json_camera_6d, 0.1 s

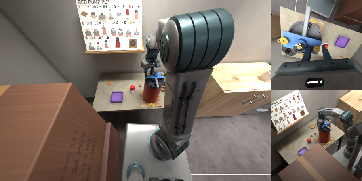R 95 -123 668, 0 59 81, -91 33 -24, 36. Base. Head 2 54. Camera 1512, 0 -58 -81
{"arm": {"position": [0.095, -0.123, 0.668], "rotation": [0.408, 0.740, -0.534, -0.913, 0.330, -0.240], "gripper": 0.036}, "base": [0.000, 0.000, 0.000], "head": [0.038, 0.948]}

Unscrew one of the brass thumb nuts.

{"arm": {"position": [0.095, -0.122, 0.668], "rotation": [0.408, 0.740, -0.534, -0.913, 0.330, -0.240], "gripper": 0.018}, "base": [0.000, 0.000, 0.000], "head": [0.037, 0.947]}
